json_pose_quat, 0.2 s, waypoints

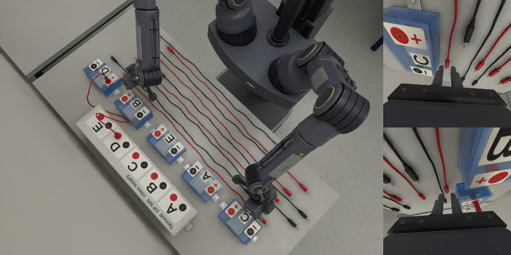R 497 -296 47, 8 -62 -78, 99 0 10, 18. L 500 421 47, 13 47 -87, -99 0 -15, 18. Base. Camera 690 268 1131, -20 -21 -96, -73 68 0
{"right": {"position": [0.497, -0.296, 0.047], "rotation": [0.265, 0.680, 0.655, -0.197], "gripper": 0.018}, "left": {"position": [0.500, 0.421, 0.047], "rotation": [0.223, -0.699, 0.669, 0.119], "gripper": 0.018}, "base": [0.000, 0.000, 0.000]}

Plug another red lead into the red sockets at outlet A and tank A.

{"right": {"position": [0.499, -0.308, 0.035], "rotation": [0.260, 0.682, 0.656, -0.193]}, "left": {"position": [0.501, 0.434, 0.035], "rotation": [0.181, -0.708, 0.678, 0.075]}}
